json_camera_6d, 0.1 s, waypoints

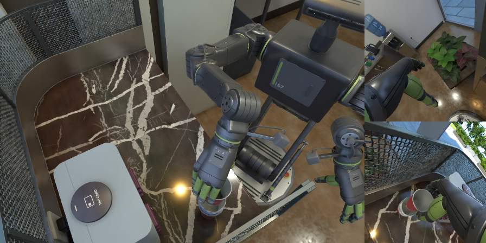R 84 157 653, 1 55 84, -50 73 -47, 63, tips 15 11 125, 21 89 125, 4 88 125, -13 84 122, -27 82 111. L 420 218 736, 0 53 85, -36 -79 50, 96, tips 15 13 123, 21 -106 124, 4 -106 125, -12 -107 121, -28 -104 102. Base. Camera 1822, -1 -55 -84
{"right": {"position": [0.084, 0.157, 0.653], "rotation": [0.868, 0.414, -0.275, -0.497, 0.729, -0.471], "gripper": 0.063, "thumb": [0.015, 0.011, 0.125], "index": [0.021, 0.089, 0.125], "middle": [0.004, 0.088, 0.125], "ring": [-0.013, 0.084, 0.122], "little": [-0.027, 0.082, 0.111]}, "left": {"position": [0.420, 0.218, 0.736], "rotation": [-0.934, 0.304, -0.190, -0.358, -0.789, 0.499], "gripper": 0.096, "thumb": [0.015, 0.013, 0.123], "index": [0.021, -0.106, 0.124], "middle": [0.004, -0.106, 0.125], "ring": [-0.012, -0.107, 0.121], "little": [-0.028, -0.104, 0.102]}, "base": [0.000, 0.000, 0.000]}

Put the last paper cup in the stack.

{"right": {"position": [0.084, 0.156, 0.654], "rotation": [0.867, 0.415, -0.276, -0.498, 0.728, -0.470], "gripper": 0.060, "thumb": [0.016, 0.013, 0.125], "index": [0.021, 0.087, 0.125], "middle": [0.004, 0.088, 0.125], "ring": [-0.013, 0.084, 0.122], "little": [-0.028, 0.086, 0.109]}, "left": {"position": [0.420, 0.218, 0.736], "rotation": [-0.934, 0.304, -0.190, -0.358, -0.789, 0.499], "gripper": 0.096, "thumb": [0.015, 0.013, 0.123], "index": [0.021, -0.106, 0.124], "middle": [0.004, -0.107, 0.125], "ring": [-0.012, -0.106, 0.122], "little": [-0.028, -0.104, 0.102]}, "base": [0.000, 0.000, 0.001]}
